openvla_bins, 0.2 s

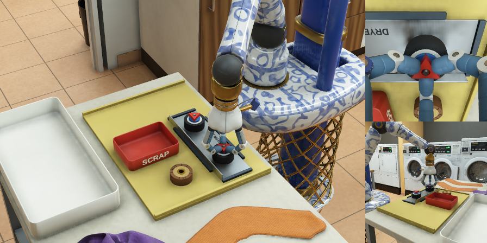R 105 74 1586, 0 77 63, -1 63 -77, 14, tips 0 -16 130, 13 8 131, -12 7 131. Camera 1107, 0 -78 -63

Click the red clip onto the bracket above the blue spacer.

128 123 123 128 128 128 22 128 128 128 128 128 128 128 128 128
